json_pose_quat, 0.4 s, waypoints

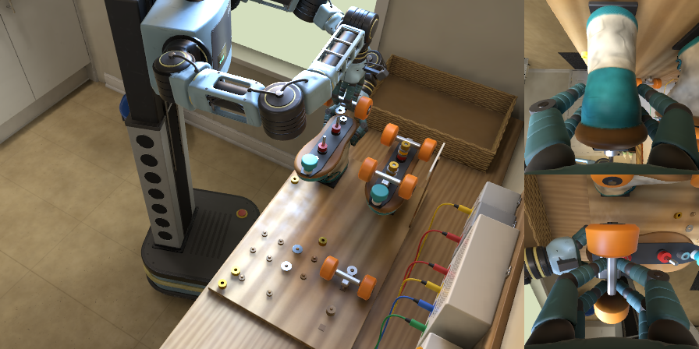R 461 -63 291, 0 0 -100, -33 -94 0, 7, tips 19 -11 130, 19 12 131, -19 12 131, -19 -11 131. L 466 -50 155, -28 -77 -57, 94 -34 0, 66, tips 19 41 131, 19 -41 131, -19 -42 131, -19 42 131. Base. Camera 419 -1084 1118, -11 65 -75, 98 19 2
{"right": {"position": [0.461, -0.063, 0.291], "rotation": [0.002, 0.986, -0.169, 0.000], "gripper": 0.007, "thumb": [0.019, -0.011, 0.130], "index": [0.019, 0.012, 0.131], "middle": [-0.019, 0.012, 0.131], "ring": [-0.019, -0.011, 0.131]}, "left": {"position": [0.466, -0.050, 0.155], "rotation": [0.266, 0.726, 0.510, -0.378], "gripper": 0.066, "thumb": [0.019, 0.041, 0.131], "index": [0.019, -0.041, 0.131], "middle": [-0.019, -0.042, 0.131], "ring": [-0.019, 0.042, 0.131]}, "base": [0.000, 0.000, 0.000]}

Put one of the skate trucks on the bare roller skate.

{"right": {"position": [0.461, -0.062, 0.280], "rotation": [-0.001, 0.987, -0.160, -0.002], "gripper": 0.000, "thumb": [0.018, 0.011, 0.118], "index": [0.019, -0.024, 0.105], "middle": [-0.020, -0.026, 0.104], "ring": [-0.019, 0.026, 0.106]}, "left": {"position": [0.466, -0.051, 0.155], "gripper": 0.052, "thumb": [0.019, 0.013, 0.125], "index": [0.020, 0.002, 0.118], "middle": [-0.018, 0.001, 0.118], "ring": [-0.018, -0.001, 0.119]}}
